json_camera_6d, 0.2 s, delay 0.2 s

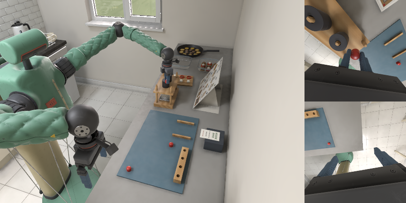R -182 217 698, 2 80 60, -21 59 -78, 110. L 107 -149 1546, 3 80 60, 30 56 -77, 27. Base. Camera 1900, -3 -80 -60
{"right": {"position": [-0.182, 0.217, 0.698], "rotation": [0.978, 0.106, -0.180, -0.207, 0.593, -0.779], "gripper": 0.110}, "left": {"position": [0.107, -0.149, 1.546], "rotation": [0.952, -0.203, 0.229, 0.304, 0.564, -0.768], "gripper": 0.027}, "base": [0.000, 0.000, 0.000]}

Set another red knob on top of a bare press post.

{"right": {"position": [-0.182, 0.217, 0.698], "rotation": [0.978, 0.106, -0.180, -0.207, 0.592, -0.779], "gripper": 0.110}, "left": {"position": [0.149, -0.230, 1.598], "rotation": [0.952, -0.205, 0.227, 0.305, 0.567, -0.765], "gripper": 0.017}, "base": [0.000, 0.000, 0.000]}
